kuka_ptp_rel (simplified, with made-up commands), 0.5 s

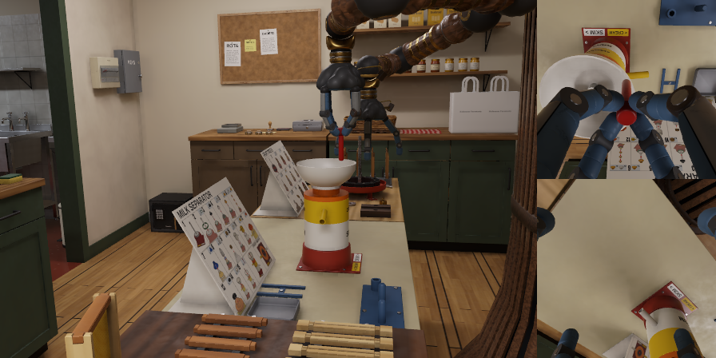R joints 61 75 -110 137 65 -88 -12, 439 -202 1082, 0 0 -100, -2 100 0, 190, tips 0 -105 179, 104 0 179, 0 105 179, -105 0 179. L joints 52 86 -96 132 83 -88 36, 501 171 1194, -1 0 -100, -72 69 1, 16, tips 0 17 178, 17 0 179, 0 -18 178, -18 0 179. Torso joints 551. Base. Camera 382 1612 1337, 22 -96 -19, -98 -22 -3

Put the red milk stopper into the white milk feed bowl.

R: PTP_REL {A1 -0.02, A2 0.00, A3 -0.01, A4 0.13, A5 -0.06, A6 -0.06, A7 0.14}
R: GRIP(189.4)
L: PTP_REL {A1 -10.00, A2 -2.37, A3 -1.98, A4 -9.73, A5 -2.73, A6 1.51, A7 0.67}
L: GRIP(1.1)
